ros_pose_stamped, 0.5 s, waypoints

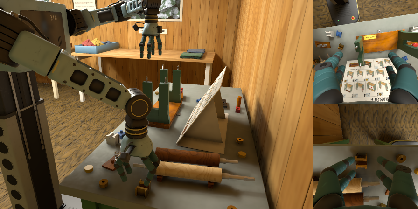R 540 -211 66, 0 0 -100, -100 -2 0, 49, tips 19 -33 131, 19 33 131, -19 33 131, -19 -33 131. L 424 287 339, 0 0 -100, 14 99 0, 100, tips 19 58 132, 19 -59 132, -19 -59 132, -19 59 132. Base. Camera 735 -691 481, -26 90 -36, 96 28 1
right_pose: {position: {x: 0.5401, y: -0.2112, z: 0.0665}, orientation: {x: 0.714, y: -0.700, z: 0.000, w: 0.001}}
right_gripper: {position: 0.0490}
right_thumb: {thumb_x: 0.0186, thumb_y: -0.0327, thumb_z: 0.1307}
right_index: {index_x: 0.0186, index_y: 0.0326, index_z: 0.1310}
right_middle: {middle_x: -0.0186, middle_y: 0.0326, middle_z: 0.1310}
right_ring: {ring_x: -0.0186, ring_y: -0.0326, ring_z: 0.1310}
left_pose: {position: {x: 0.4238, y: 0.2875, z: 0.3394}, orientation: {x: -0.073, y: -0.997, z: 0.000, w: 0.002}}
left_gripper: {position: 0.1004}
left_thumb: {thumb_x: 0.0186, thumb_y: 0.0577, thumb_z: 0.1316}
left_index: {index_x: 0.0186, index_y: -0.0589, index_z: 0.1316}
left_middle: {middle_x: -0.0186, middle_y: -0.0589, middle_z: 0.1316}
left_ring: {ring_x: -0.0186, ring_y: 0.0588, ring_z: 0.1317}
base: {forward: 0.0000, left: 0.0000, turn_left: 0.000}

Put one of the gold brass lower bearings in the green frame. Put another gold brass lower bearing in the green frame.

right_pose: {position: {x: 0.5546, y: -0.2031, z: 0.0484}, orientation: {x: 0.706, y: -0.708, z: 0.001, w: 0.001}}
right_gripper: {position: 0.0493}
right_thumb: {thumb_x: 0.0186, thumb_y: -0.0331, thumb_z: 0.1312}
right_index: {index_x: 0.0186, index_y: 0.0329, index_z: 0.1311}
right_middle: {middle_x: -0.0186, middle_y: 0.0329, middle_z: 0.1311}
right_ring: {ring_x: -0.0186, ring_y: -0.0329, ring_z: 0.1311}
left_pose: {position: {x: 0.4393, y: 0.1517, z: 0.2854}, orientation: {x: -0.148, y: -0.989, z: 0.001, w: 0.001}}
left_gripper: {position: 0.0630}
left_thumb: {thumb_x: 0.0186, thumb_y: 0.0364, thumb_z: 0.1310}
left_index: {index_x: 0.0186, index_y: -0.0384, index_z: 0.1311}
left_middle: {middle_x: -0.0186, middle_y: -0.0384, middle_z: 0.1311}
left_ring: {ring_x: -0.0186, ring_y: 0.0383, ring_z: 0.1312}
base: {forward: -0.0002, left: -0.0001, turn_left: 0.000}
